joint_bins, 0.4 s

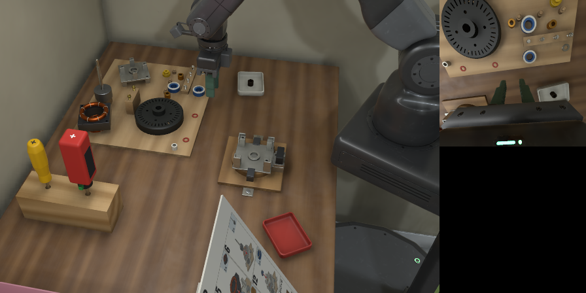R joints -22 47 97 1 36 -1, 505 111 871, 0 0 -100, 38 -92 -1, 28. Torso joints 508. Camera -86 896 1633, 42 -58 -70, -81 -59 1

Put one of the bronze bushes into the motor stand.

150 153 72 127 160 111 65 128
